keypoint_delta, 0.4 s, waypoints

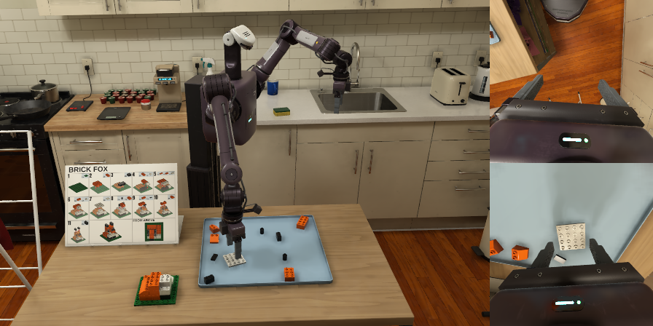R -54 940 1228, 0 100 0, 37 0 -93, 70. L 401 639 1837, 0 100 0, 30 0 95, 110. Base. Camera 993, -1 44 90, 100 2 0

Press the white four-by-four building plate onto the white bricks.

R500529499 L500500500500500500500500500 B500500500
